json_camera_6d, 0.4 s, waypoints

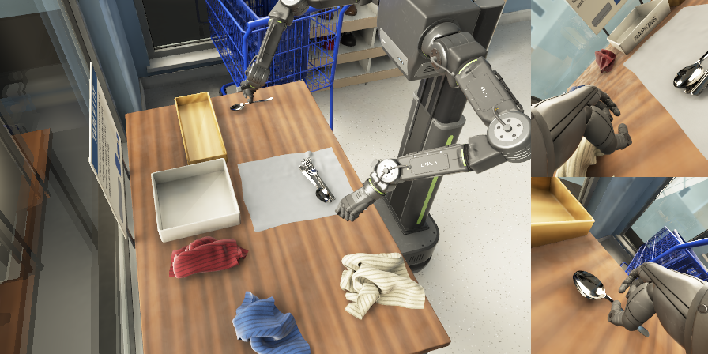R -70 -308 1745, 3 68 73, -42 -66 63, 7, tips 14 25 91, 14 54 92, 5 37 62, -8 34 56, -18 33 50. L 248 114 1280, 3 67 74, 97 -21 15, 8, tips 15 -25 90, 15 -54 92, 6 -37 62, -8 -34 55, -18 -32 50. Base. Camera 1906, -3 -67 -74
{"right": {"position": [-0.070, -0.308, 1.745], "rotation": [-0.907, 0.329, -0.261, -0.419, -0.658, 0.626], "gripper": 0.007, "thumb": [0.014, 0.025, 0.091], "index": [0.014, 0.054, 0.092], "middle": [0.005, 0.037, 0.062], "ring": [-0.008, 0.034, 0.056], "little": [-0.018, 0.033, 0.050]}, "left": {"position": [0.248, 0.114, 1.280], "rotation": [-0.253, -0.711, 0.656, 0.967, -0.207, 0.149], "gripper": 0.008, "thumb": [0.015, -0.025, 0.090], "index": [0.015, -0.054, 0.092], "middle": [0.006, -0.037, 0.062], "ring": [-0.008, -0.034, 0.055], "little": [-0.018, -0.032, 0.050]}, "base": [0.000, 0.000, 0.000]}

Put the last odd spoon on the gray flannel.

{"right": {"position": [-0.070, -0.294, 1.760], "rotation": [-0.907, 0.329, -0.262, -0.419, -0.658, 0.626], "gripper": 0.008, "thumb": [0.014, 0.025, 0.091], "index": [0.014, 0.054, 0.092], "middle": [0.005, 0.036, 0.061], "ring": [-0.008, 0.034, 0.055], "little": [-0.018, 0.033, 0.050]}, "left": {"position": [0.248, 0.114, 1.280], "rotation": [-0.253, -0.711, 0.657, 0.967, -0.207, 0.149], "gripper": 0.008, "thumb": [0.015, -0.025, 0.090], "index": [0.015, -0.054, 0.092], "middle": [0.006, -0.037, 0.062], "ring": [-0.008, -0.034, 0.055], "little": [-0.018, -0.033, 0.049]}, "base": [0.000, 0.000, 0.000]}
